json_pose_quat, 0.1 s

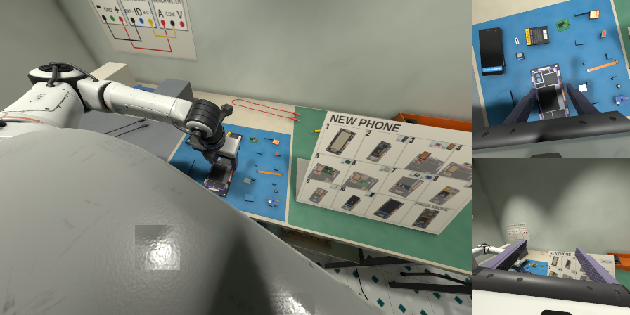R 314 -279 470, 69 72 -7, 67 -67 -31, 128. L 365 265 57, 24 7 -97, 28 -96 0, 79. Base. Head 35 53. Camera 130 42 523, 49 34 -80, 58 -82 0
{"right": {"position": [0.314, -0.279, 0.470], "rotation": [0.365, -0.709, -0.178, -0.576], "gripper": 0.128}, "left": {"position": [0.365, 0.265, 0.057], "rotation": [0.019, -0.982, -0.141, -0.124], "gripper": 0.079}, "base": [0.000, 0.000, 0.000], "head": [0.613, 0.933]}

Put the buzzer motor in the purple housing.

{"left": {"position": [0.397, 0.244, 0.063], "rotation": [0.003, -0.991, -0.002, -0.135]}, "head": [0.611, 0.932]}
